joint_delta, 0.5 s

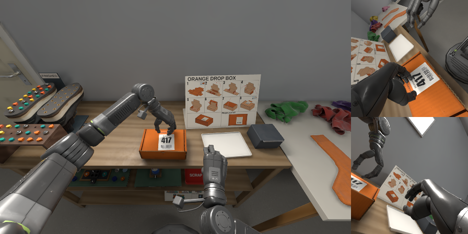R joints 2 30 -58 134 112 76 -109, 369 -123 935, 78 -13 -62, 61 -9 79, 17, tips 15 31 124, 23 63 125, 7 63 126, -10 40 66, -21 39 59. L joints 64 19 -55 73 78 -86 -48, 513 57 906, -2 16 -99, 4 99 16, 31, tips 15 -24 124, 21 -69 126, 4 -70 125, -12 -70 122, -27 -72 109. Torso joints 312. Base. Head 0 42. Camera 88 0 1408, 73 0 -69, 0 -100 0

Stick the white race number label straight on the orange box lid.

R498516510518510502496501t500500500i500500500m500500500l500500499 L500500500500500500500501t500500500i500500500m500500501r500500500l500500500 B500500500
